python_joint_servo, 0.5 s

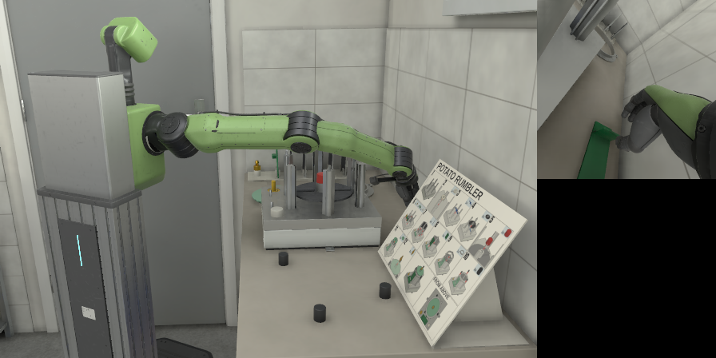R joints -42 100 46 40 78, 430 -733 838, 22 -28 -94, 96 26 14, 36, tips 15 22 124, 24 72 125, 6 73 125, -10 40 66. Torso joints 540. Base. Camera -993 -962 1360, 86 42 -30, 44 -90 -2
arm.servo_j([-0.737, 1.742, 0.802, 0.699, 1.355])
arm.gripper.move(0.036)
arm.move_thumb(0.015, 0.022, 0.124)
arm.move_index(0.024, 0.072, 0.125)
arm.move_middle(0.006, 0.073, 0.125)
arm.move_ring(-0.010, 0.040, 0.066)
torso.move(0.540)
base.move(0.000, 0.000, 0.000)

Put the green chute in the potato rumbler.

arm.servo_j([-0.744, 1.726, 0.857, 0.593, 1.331])
arm.move_thumb(0.015, 0.021, 0.124)
